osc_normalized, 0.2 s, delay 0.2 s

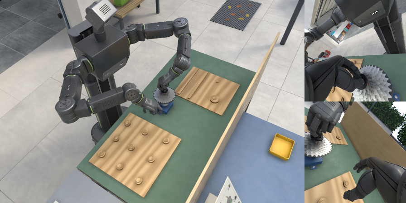R 513 -90 212, 0 0 -100, 76 65 0, 60, tips 12 3 105, 20 76 105, 5 76 105, -8 34 55, -18 33 50. L 436 97 190, -1 -2 -100, 52 85 -2, 13, tips 19 -26 104, 21 -49 105, 7 -53 106, -8 -36 47, -19 -35 43. Base. Camera 1067 -626 1259, -45 44 -78, 74 67 -4

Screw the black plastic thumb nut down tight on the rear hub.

[0.000, 0.000, 0.000, 0.000, 0.000, 0.000, -0.47, 0.000, 0.000, 0.000, 0.000, 0.000, 0.000, 0.000, 0.000, 0.000, 0.000, 0.000, 0.000, 0.000, 0.000, 0.000, 0.000, 0.000, 0.000, 0.000, 0.000, 0.000, 0.55, 0.000, 0.015, 0.002, 0.003, -0.014, 0.003, 0.002, -0.013, 0.002, 0.000, 0.000, 0.000, 0.000, 0.000, 0.000, 0.000, 0.000, 0.000]
